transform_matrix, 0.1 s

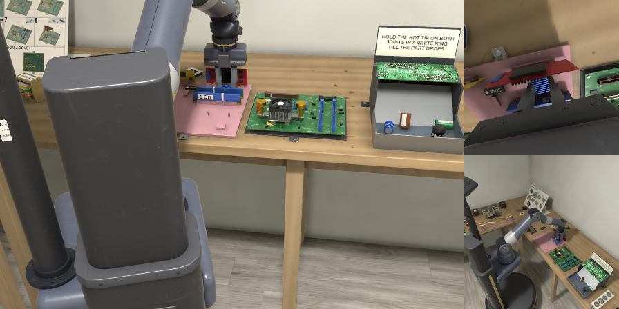R 587 -242 826, 0 1 -100, -27 -96 -1, 29. Base. Camera -712 -55 1469, 82 -12 -55, -17 -98 -3
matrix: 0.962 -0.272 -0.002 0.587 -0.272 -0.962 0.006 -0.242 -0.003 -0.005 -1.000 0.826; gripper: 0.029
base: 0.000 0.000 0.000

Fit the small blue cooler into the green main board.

matrix: 0.962 -0.272 -0.001 0.587 -0.272 -0.962 0.006 -0.242 -0.002 -0.005 -1.000 0.830; gripper: 0.018
